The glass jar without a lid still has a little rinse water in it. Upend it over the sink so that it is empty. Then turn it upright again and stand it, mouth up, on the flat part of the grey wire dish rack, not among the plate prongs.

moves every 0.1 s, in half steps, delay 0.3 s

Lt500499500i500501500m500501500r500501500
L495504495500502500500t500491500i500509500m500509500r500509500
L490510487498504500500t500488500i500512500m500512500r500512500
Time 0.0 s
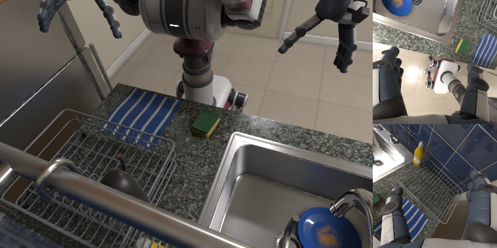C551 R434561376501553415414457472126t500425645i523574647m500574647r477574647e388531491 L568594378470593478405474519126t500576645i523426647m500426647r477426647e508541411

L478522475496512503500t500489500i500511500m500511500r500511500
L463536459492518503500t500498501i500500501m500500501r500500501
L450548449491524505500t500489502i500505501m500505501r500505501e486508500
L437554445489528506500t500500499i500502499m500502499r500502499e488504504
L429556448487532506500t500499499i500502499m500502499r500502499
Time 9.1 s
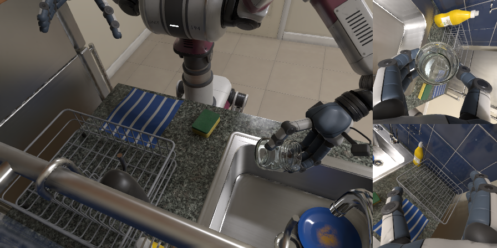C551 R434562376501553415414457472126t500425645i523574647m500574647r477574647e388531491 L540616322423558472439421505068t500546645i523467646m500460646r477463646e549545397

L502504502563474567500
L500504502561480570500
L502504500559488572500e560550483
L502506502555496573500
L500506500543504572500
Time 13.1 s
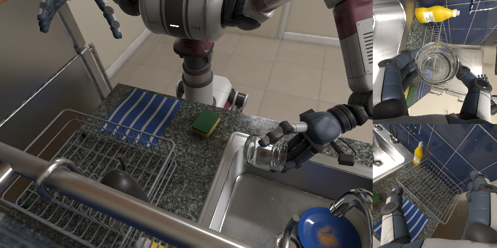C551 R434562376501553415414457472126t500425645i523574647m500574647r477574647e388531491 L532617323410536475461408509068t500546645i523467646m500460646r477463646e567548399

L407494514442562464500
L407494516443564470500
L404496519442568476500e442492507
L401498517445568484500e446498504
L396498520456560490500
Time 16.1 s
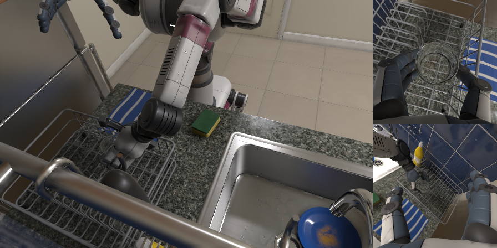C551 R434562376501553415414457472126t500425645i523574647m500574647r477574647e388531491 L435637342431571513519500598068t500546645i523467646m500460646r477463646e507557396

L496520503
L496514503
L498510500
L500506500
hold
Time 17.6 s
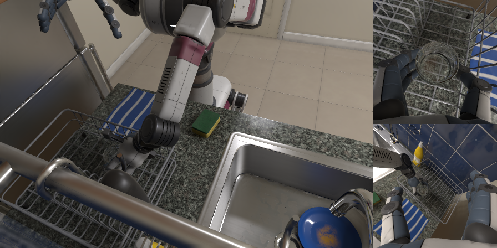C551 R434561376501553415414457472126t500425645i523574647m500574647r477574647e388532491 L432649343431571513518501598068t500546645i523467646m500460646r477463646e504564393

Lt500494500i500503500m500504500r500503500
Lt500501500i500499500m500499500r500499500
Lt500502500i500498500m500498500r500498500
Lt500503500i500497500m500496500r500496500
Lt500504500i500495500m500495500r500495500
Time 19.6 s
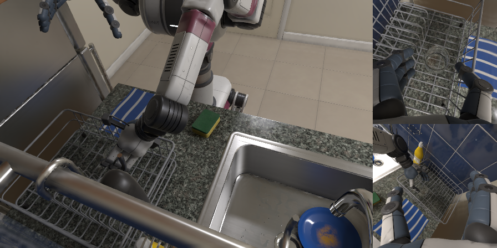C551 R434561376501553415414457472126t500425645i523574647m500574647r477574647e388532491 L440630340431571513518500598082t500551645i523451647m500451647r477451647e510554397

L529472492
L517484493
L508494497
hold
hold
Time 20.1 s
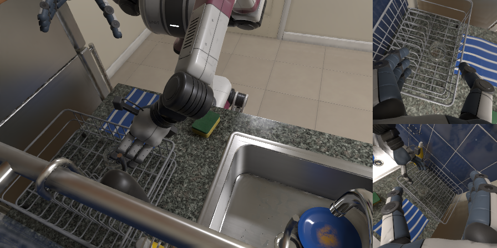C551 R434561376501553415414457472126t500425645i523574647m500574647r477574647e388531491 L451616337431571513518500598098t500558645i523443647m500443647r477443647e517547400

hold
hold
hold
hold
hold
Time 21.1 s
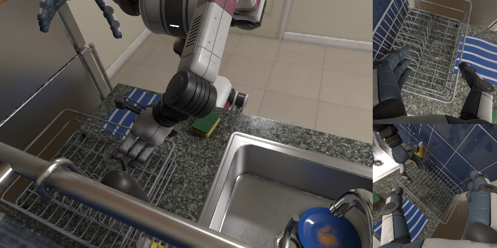C551 R434561376501553415414457472126t500425645i523574647m500574647r477574647e388531491 L452615336431571513518500598098t500559645i523443647m500443647r477443647e517547399

hold
hold
hold
hold
hold
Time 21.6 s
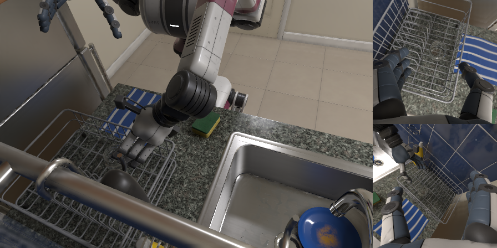C551 R434561376501553415414457472126t500425645i523574647m500574647r477574647e388531491 L452615336431571513518500598098t500559645i523443647m500443647r477443647e517547399

done
